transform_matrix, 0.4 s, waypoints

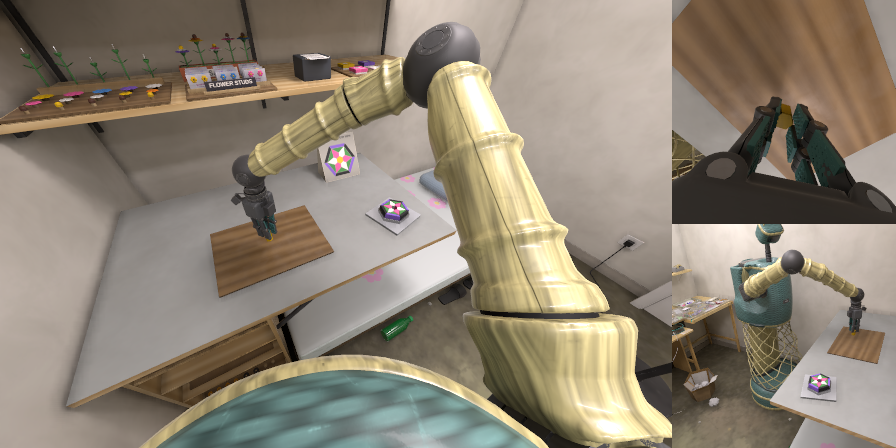R 700 122 102, 1 1 -100, 81 -59 0, 19. Base. Head -10 44. Camera 131 -15 653, 71 -13 -70, -18 -98 0
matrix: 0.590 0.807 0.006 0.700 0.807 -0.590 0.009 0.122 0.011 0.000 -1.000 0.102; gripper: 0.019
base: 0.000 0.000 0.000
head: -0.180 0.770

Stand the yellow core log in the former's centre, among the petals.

matrix: 0.549 0.836 0.006 0.729 0.836 -0.549 0.002 -0.028 0.005 0.004 -1.000 0.106; gripper: 0.013
